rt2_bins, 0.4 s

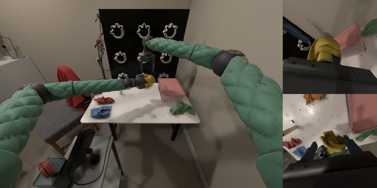R 960 -17 287, -6 -1 -100, -5 -100 1, 83. L 906 -51 219, 45 -89 -9, -48 -16 -86, 4. Base. Head 2 36. Camera 155 5 636, 80 3 -60, 4 -100 0

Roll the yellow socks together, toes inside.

0 118 122 132 127 125 73 44 128 128 128 128 128 128 255 128 128 128 128 128
